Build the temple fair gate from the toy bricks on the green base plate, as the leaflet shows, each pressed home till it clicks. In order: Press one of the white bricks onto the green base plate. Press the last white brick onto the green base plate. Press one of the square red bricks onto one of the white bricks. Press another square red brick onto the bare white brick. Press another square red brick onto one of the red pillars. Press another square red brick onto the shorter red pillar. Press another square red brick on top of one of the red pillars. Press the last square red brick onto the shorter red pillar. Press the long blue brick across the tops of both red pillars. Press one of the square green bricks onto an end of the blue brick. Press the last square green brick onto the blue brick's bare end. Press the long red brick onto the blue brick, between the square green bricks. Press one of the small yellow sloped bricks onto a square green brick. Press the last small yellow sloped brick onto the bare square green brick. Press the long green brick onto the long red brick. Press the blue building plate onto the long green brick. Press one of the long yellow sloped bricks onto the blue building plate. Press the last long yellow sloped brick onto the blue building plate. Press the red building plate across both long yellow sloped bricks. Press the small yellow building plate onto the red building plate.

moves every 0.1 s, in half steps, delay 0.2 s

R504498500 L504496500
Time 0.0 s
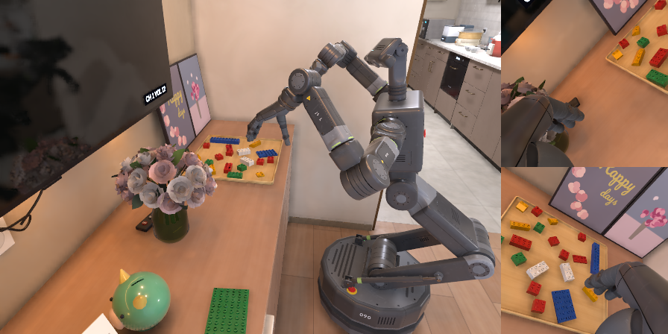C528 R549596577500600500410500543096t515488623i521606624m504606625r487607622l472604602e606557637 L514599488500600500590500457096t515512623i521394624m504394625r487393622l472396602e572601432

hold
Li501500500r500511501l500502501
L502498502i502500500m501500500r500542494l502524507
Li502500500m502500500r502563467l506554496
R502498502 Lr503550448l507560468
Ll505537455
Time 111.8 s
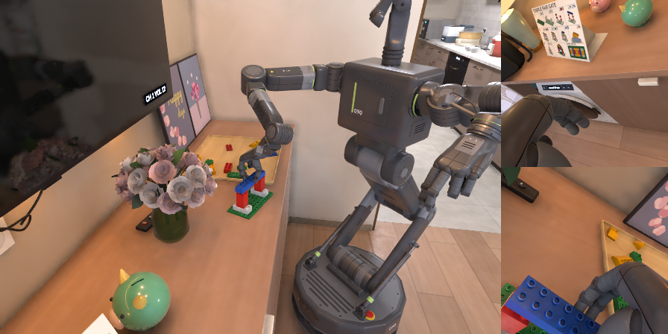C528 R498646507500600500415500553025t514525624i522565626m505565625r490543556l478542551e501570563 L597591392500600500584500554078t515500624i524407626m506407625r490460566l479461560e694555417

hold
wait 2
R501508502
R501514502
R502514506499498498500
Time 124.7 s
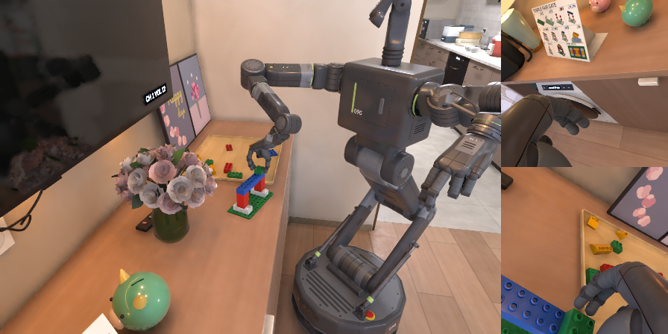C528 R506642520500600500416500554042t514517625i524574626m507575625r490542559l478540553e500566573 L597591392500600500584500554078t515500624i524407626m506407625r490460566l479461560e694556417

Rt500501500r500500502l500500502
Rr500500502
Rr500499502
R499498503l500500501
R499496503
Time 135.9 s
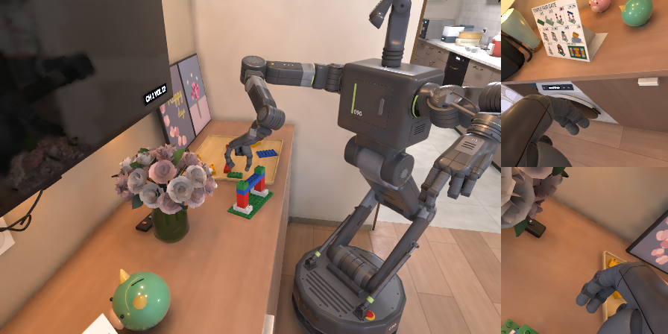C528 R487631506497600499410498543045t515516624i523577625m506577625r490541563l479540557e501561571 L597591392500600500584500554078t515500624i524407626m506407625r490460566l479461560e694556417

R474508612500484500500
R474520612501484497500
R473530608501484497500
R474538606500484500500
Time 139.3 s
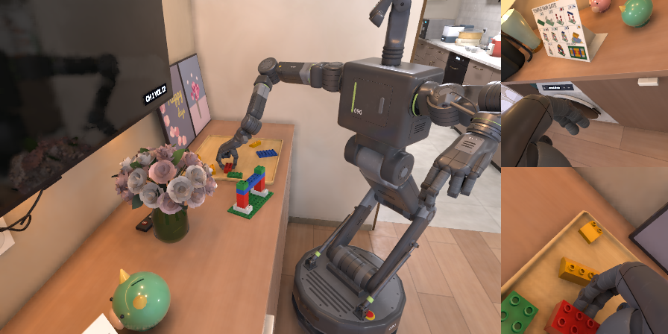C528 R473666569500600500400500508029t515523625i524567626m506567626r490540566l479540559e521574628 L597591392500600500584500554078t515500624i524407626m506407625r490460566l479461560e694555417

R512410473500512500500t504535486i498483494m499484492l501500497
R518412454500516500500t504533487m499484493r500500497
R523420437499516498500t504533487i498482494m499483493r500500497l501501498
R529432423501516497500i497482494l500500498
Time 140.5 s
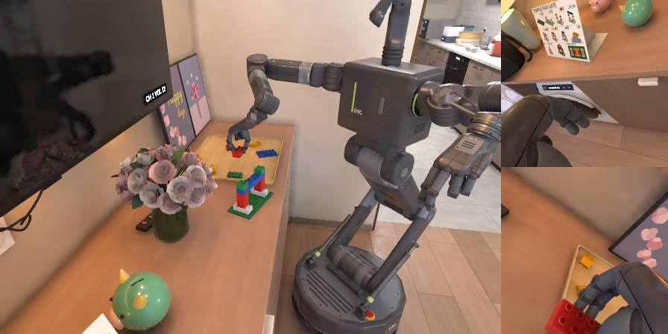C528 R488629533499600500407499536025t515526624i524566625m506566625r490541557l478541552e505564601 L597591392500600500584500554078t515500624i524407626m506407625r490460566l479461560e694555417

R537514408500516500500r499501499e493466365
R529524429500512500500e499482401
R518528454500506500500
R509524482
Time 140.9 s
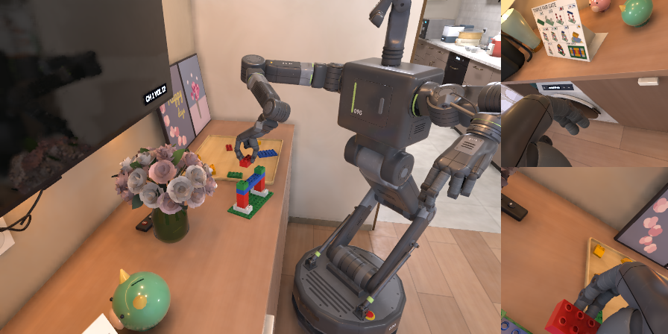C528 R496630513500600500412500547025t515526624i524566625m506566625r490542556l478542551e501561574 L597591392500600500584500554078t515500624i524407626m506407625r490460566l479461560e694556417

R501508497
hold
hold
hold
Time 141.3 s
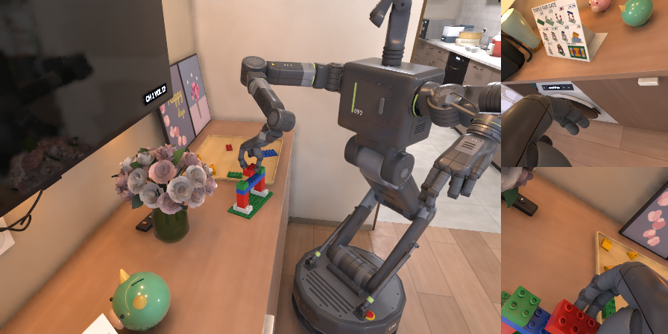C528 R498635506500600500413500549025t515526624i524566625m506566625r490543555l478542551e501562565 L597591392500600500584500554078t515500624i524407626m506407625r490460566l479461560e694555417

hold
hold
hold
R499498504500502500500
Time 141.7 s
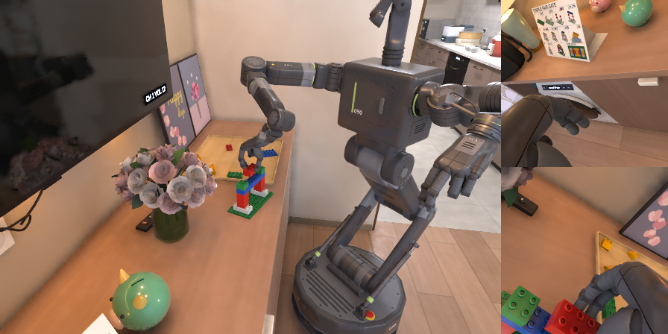C528 R498635507500600500413500549025t515526624i524566625m506566625r490543555l478542551e501562566 L597591392500600500584500554078t515500624i524407626m506407625r490460566l479461560e694555417

hold
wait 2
R500514500498498501500
R500526500499498503500
R502530499499498503500
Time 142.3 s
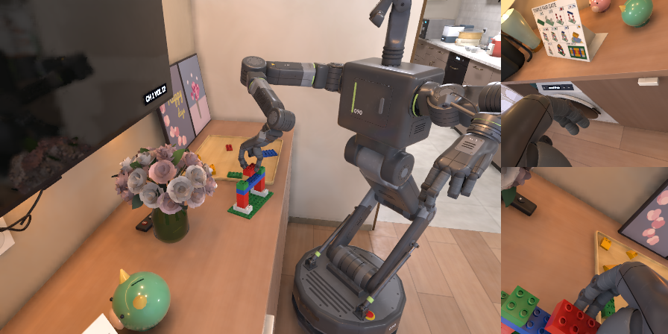C528 R498635507500600500413500550025t515526624i524566625m506566625r490543555l478542551e501562566 L597591392500600500584500554078t515500624i524407626m506407625r490460566l479461560e694555417

R500524500
R501516502
R499508503498500501500
R500504500
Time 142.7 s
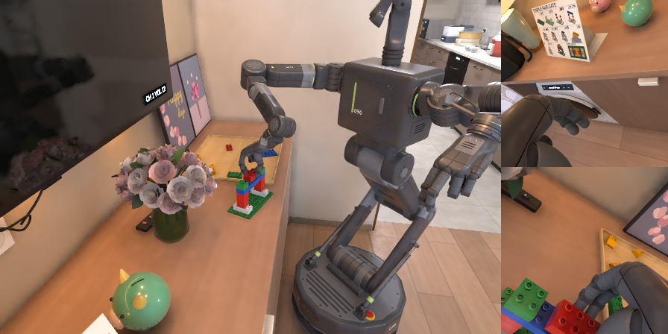C528 R499640506499600499413499549025t515526624i524566625m506566625r490543555l478542551e501565565 L597591392500600500584500554078t515500624i524407626m506407625r490460566l479461560e694555417

R503502501
R503500503
R500500506
R496500506
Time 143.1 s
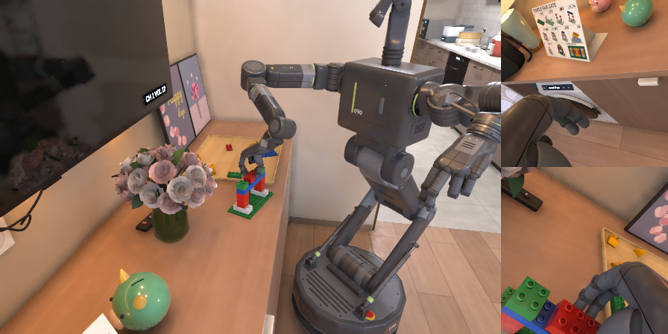C528 R499641506498600499413499549025t515526624i524566625m506566625r490543555l478542551e501566564 L597591392500600500584500554078t515500624i524407626m506407625r490460566l479461560e694555417

R492500503
R496500499
R499500498
R501502497
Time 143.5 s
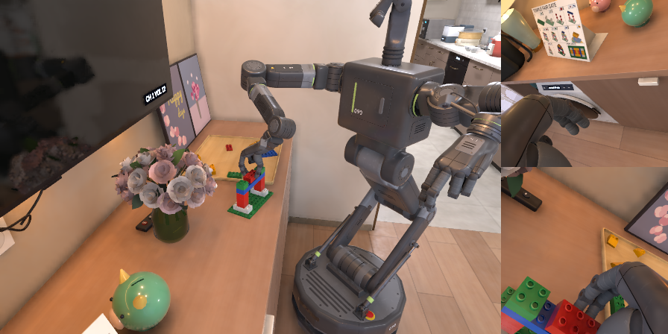C528 R498641507498600499413499549025t515526624i523566625m506566625r490543555l478542551e501566565 L597591392500600500584500554078t515500624i524407626m506407625r490460566l479461560e694555417

R502504499
R501510502
R501518502
R501526502t502533487
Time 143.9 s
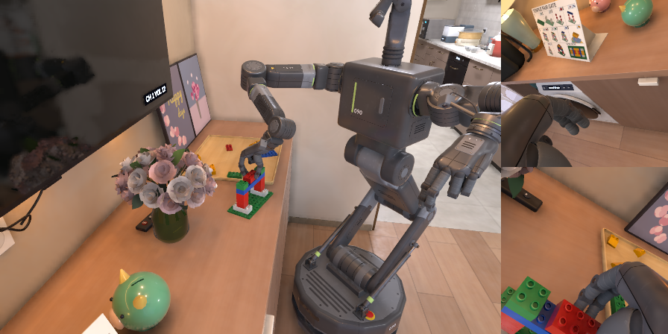C528 R498641506498600499413499549025t515526624i523566625m506566625r490543555l478542551e501566564 L597591392500600500584500554078t515500624i524407626m506407625r490460566l479461560e694555417

R501532504
R501530504t504533487
hold
hold
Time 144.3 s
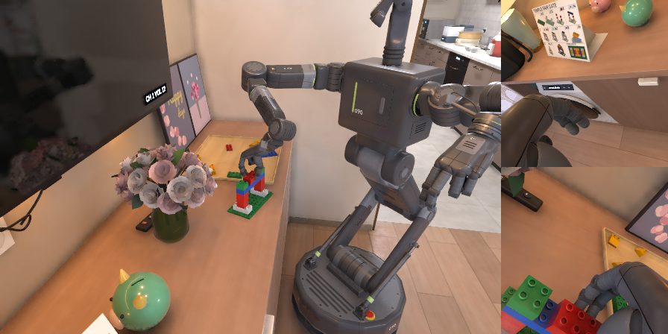C528 R498643506497600498413498549025t514526624i523566625m505566625r490543555l478542551e501567564 L597591392499600500584500554078t515500624i524407626m506407625r490460566l479461560e694555417

R501514502t502518495i499491498m500491497
R498502501t499500500i500500501m500499500
R498502501t500499500i500501500m500501500
R500502500t500499500i500501500m500501500
R501500502t500499500i500502500m500502500
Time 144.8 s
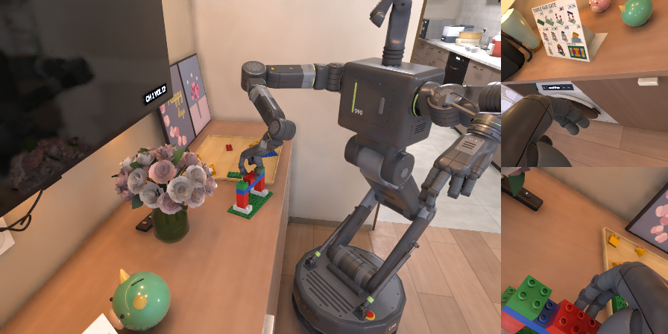C528 R498642506498600499413499549028t514524624i523567626m506567625r490543555l478542551e501566564 L597591392500600500584500554078t515500624i524407626m506407625r490460566l479461560e694556417

R501492502t500498500i500503500m500502500
R496472506t501492500i500509500m500509500r500500503l500499503
R490452514500502500500t501493500i500507499r500499504
R473444539500506500500t501496500i500504500m501505500r500498507l501498506
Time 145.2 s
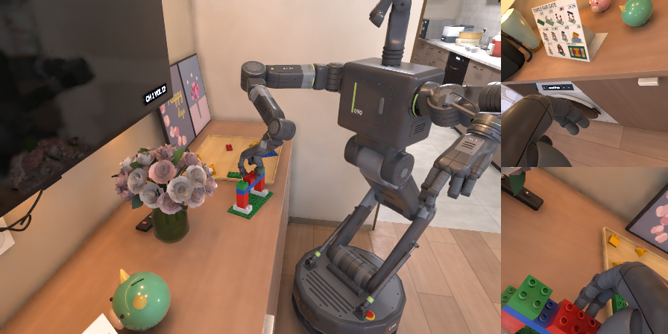C528 R498642506498600499413499549033t514522624i523571626m506570625r490543556l478542551e501566564 L597591392500600500584500554078t515500624i524407626m506407625r490460566l479461560e694555417

R456450563500512500500t500501500i500499500m501499500r500499504l500499503
R443466580500514500500l500500503
R436482587500516500500t500502500r500500502l500500502
R435496589502516499500
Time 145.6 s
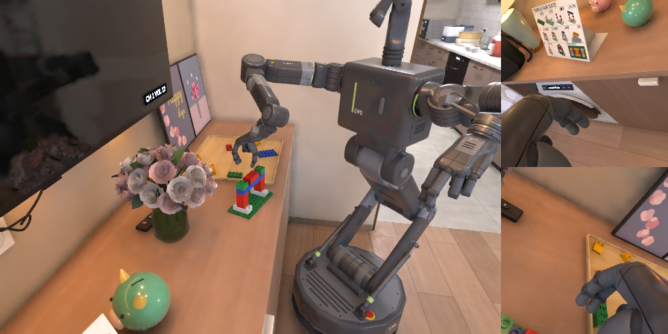C528 R492632515498600499416499554043t515517624i524576625m506576625r490541562l478540556e501561573 L597591392500600500584500554078t515500624i524407626m506407625r490460566l479461560e694555417

R435504589502516499500r500500502
R435510589500514500500r500500502l501500501e517500575
R435516589500514500500
R437520589500516500500
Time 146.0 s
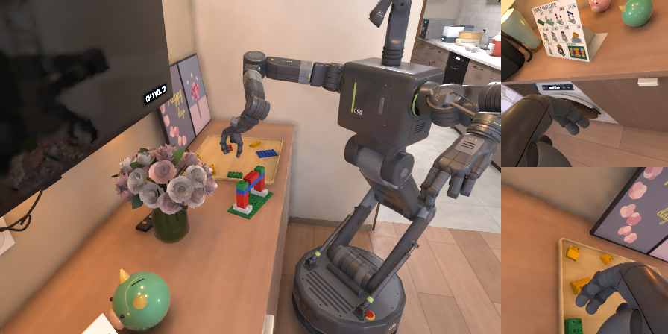C528 R479631533499600499422499563041t515519624i524575625m507575625r490541564l478540558e502560590 L597591392500600500584500554078t515500624i524407626m506407625r490460566l479461560e694555417

R437526589500516500500l500499501
R436526587500516500500
R436526587500516500500
R436526587500516500500
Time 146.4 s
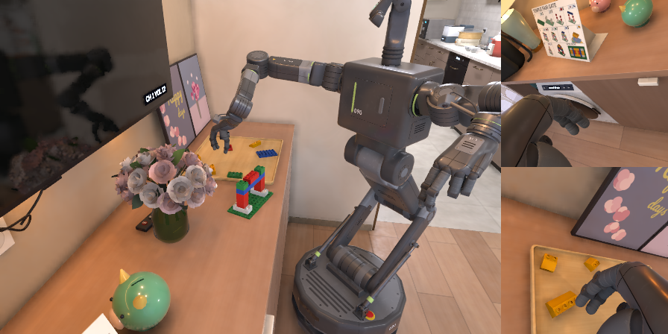C528 R466636551499600499429500570041t515519624i524575625m507575625r490541565l478539559e506562603 L597591392500600500584500554078t515500624i524407626m506407625r490460566l479461560e694555417

R436526587500514500500
R438526586502514499500e508508516
R436524587500516500500e506504511
R436524585501516502500
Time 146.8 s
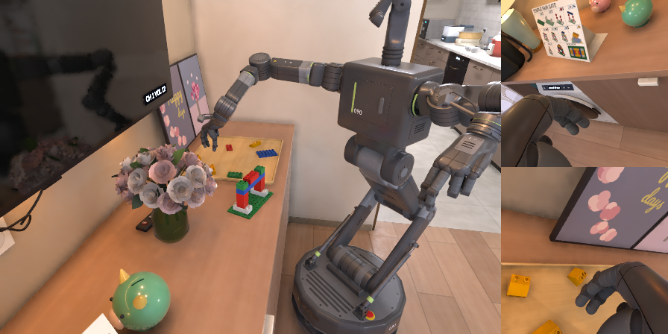C528 R453641569500600499437500578041t515519624i524575625m507575625r490541565l478539560e509565610 L597591392500600500584500554078t515500624i524407626m506407625r490460566l479461560e694555417

R438526586501516502500
R441536581500514500500
R444542573500514500500
R460548551500510500500
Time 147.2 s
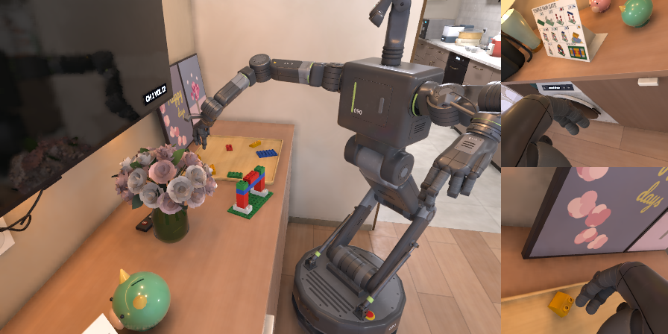C528 R440647586500600500446500584041t515519624i524575625m507575625r490541565l478539560e510567612 L597591392500600500584500554078t515500624i524407626m506407625r490460566l479461560e694555417

R478546528501506502500
R491530511501504502500
hold
R502500499
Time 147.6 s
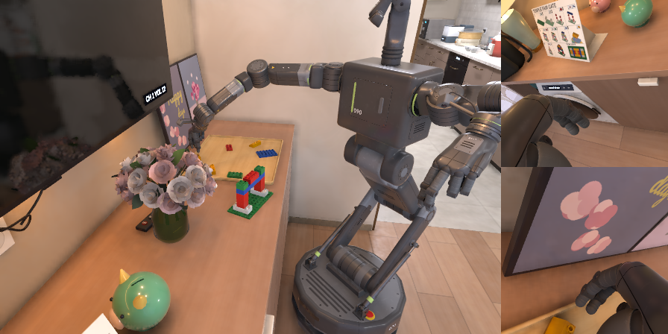C528 R433656596500600499451501587041t515519624i524575625m507575625r490541565l478539560e508572608 L596591392500600500584500554078t515500624i524407626m506407625r490460566l479461560e694555417

hold
hold
hold
hold
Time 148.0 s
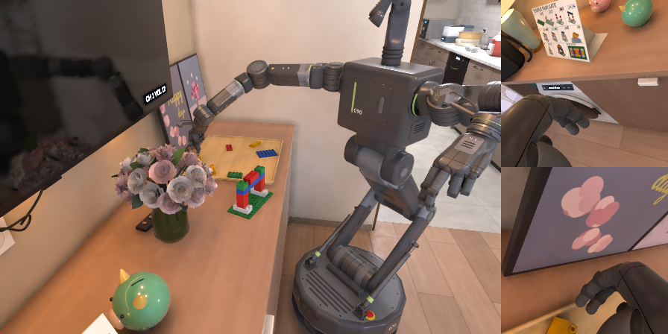C528 R433657596500600500452500588041t515519624i524575625m507575625r490541565l478539560e508573607 L597591392500600500584500554078t515500624i524407626m506407625r490460566l479461560e694555417

R499498498
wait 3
R502510499
R504522499
R504528501
R503528501
R500524500
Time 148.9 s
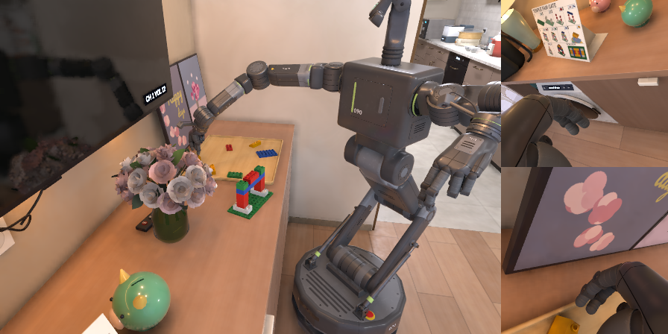C528 R433659596500600500452500588041t515519624i524575625m507575625r490541565l478539560e508574607 L597591392500600500584500554078t515500624i524407626m506407625r490460566l479461560e694555417

R502518499
R504508492
R506502487
R509500482
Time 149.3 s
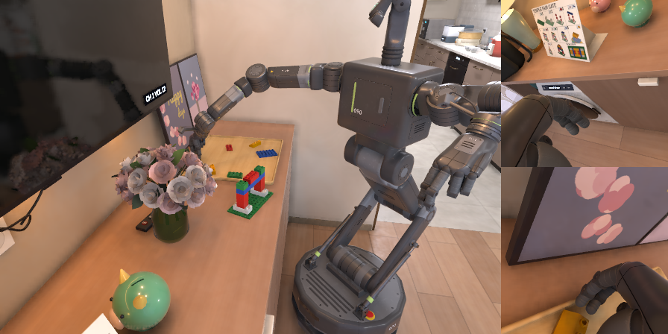C528 R434664596500600500452500588041t515519624i524575625m507575625r490541565l478539560e507576605 L596591392500600500584500554078t515500624i524407626m506407625r490460566l479461560e694555417

R509500482
R507506489
R503512495t500502500i500497500m500498500
R500512500t500504500i500495500m500496500
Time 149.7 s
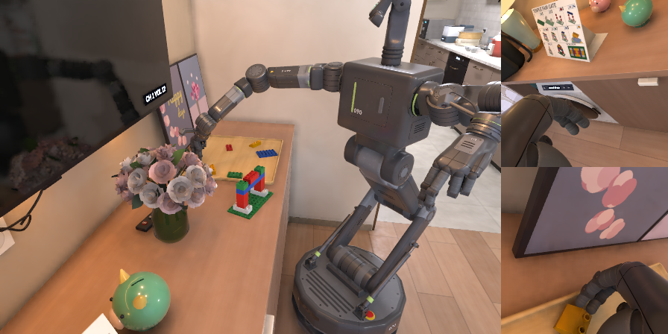C528 R435665593500600500452500588041t515519624i524575625m507575625r490541565l478539560e507576604 L597591392500600500584500554078t515500624i524407626m506407625r490460566l479461560e694555417

R500506500i500495500m500496500
Rt500504500i500495500m500496500
Rt500503500i500495500m500496500
Rt500503500i500495500m500496500
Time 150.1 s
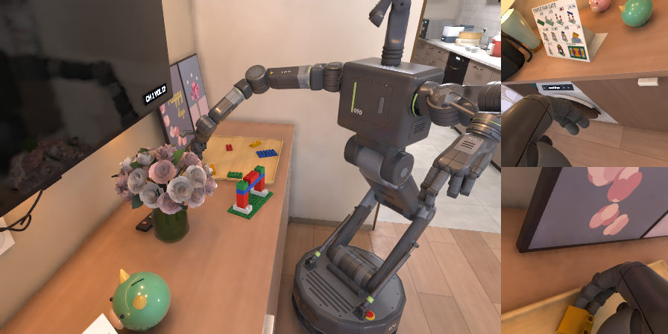C528 R435667592500600500452500588034t515522624i524571625m507571625r490541565l478539560e507577603 L596591392500600500584500554078t515500624i524407626m506407625r490460566l479461560e694555417

R500494500t500499500i500499500m500496500
R501472497m500495500
R504444492t501513497i499493498m500496498r500500499l501501499
R513422477500494500500t502528492i498486496m499491496r500500497l501500497
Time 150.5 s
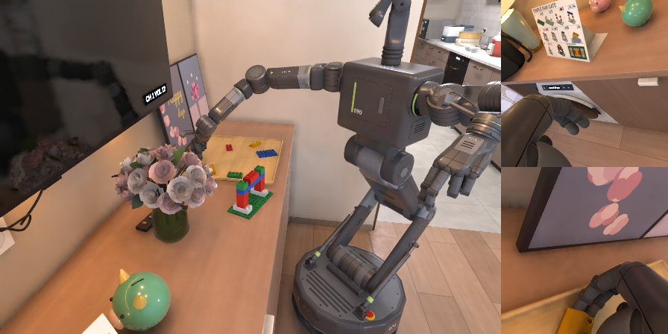C528 R436667592500600500452500588029t515523624i524567626m507567625r490541565l478539560e507577604 L597591392500600500584500554078t515500624i524407626m506407625r490460566l479461560e694555417

R526412458500488500500t503537486i498482494m499486493l501500497
R537426435500486500500t504534487r500500497l501500497e508460518
R545444415500486500500t504534487i498481493m499484493r500500497l501501497e500468500
R552460404501484497500
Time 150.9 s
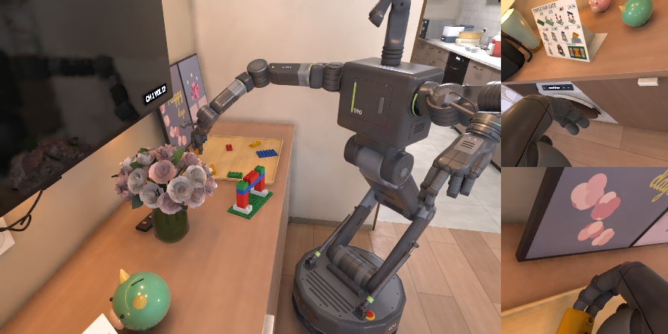C528 R438653588499600500449500586026t515525624i523566625m506566625r490541563l479539557e509571609 L596591392500600500584500554078t515500624i524407626m506407625r490460566l479461560e694555417

R554466402501484497500r500500497l500500498
R554470402499484498500l500500498
R554470402500486500500i497482494r500501497l500500498
R556470401500484500500
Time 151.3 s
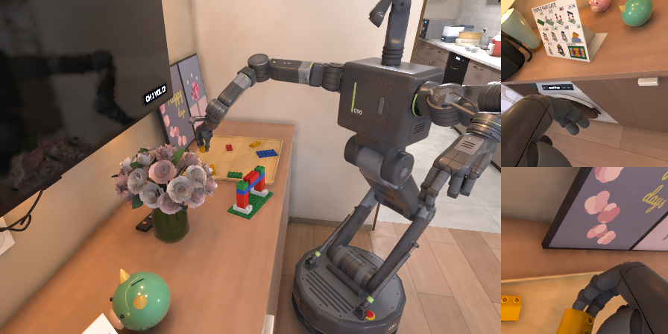C528 R448643570500600500440500580025t514525624i524565625m506566625r490541560l479540554e508566608 L597591392500600500584500554078t515500624i524407626m506407625r490460566l479461560e694555417

R556470401499484498500t505534487r500501498l500501499e484482453
R554470404499486498500e484480446 Le500502500
R554468402500486500500
R554472404500484500500i497481494r500501499l500501499
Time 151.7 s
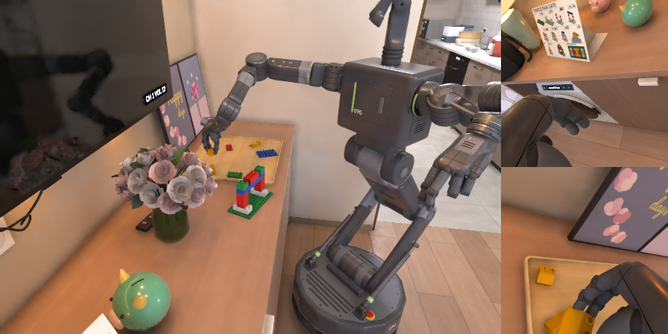C528 R459638550500600500432500573025t514525624i524566625m506566625r490541557l479540552e505563600 L597591392500600500584500554078t515500624i524407626m506407625r490460566l479461560e694555417

R552468404499484498500
R554476404499484498500
R556482401499486498500
R556490403500486500500
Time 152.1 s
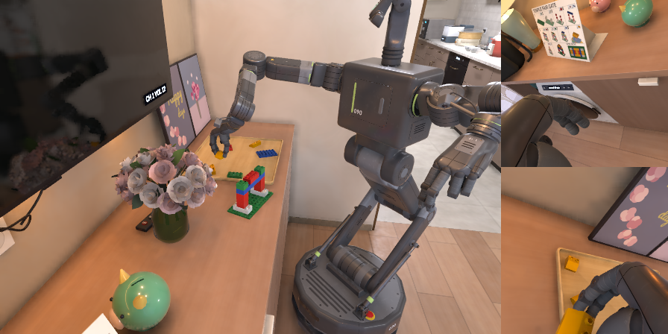C528 R470631530499600500424500565025t515525624i523566626m506566625r490542556l478541551e502560588 L597591392500600500584500554078t515500624i524407626m506407625r490460566l479461560e694556417

R556494401500484500500
R554504404500484500500
R551512407499486498500e508506411
R540526430499490498500e509512427
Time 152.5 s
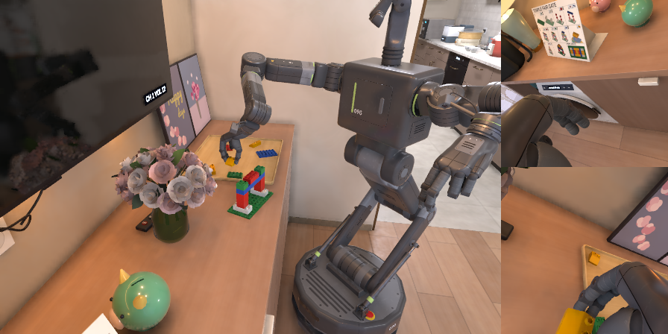C528 R482629510499600500418499557025t515525624i522566626m506566625r490542556l478542551e501559571 L597591392500600500584500554078t515500624i524407626m506407625r490460566l479461560e694556417

R527532453498492501500e508516449
R514526478
hold
hold
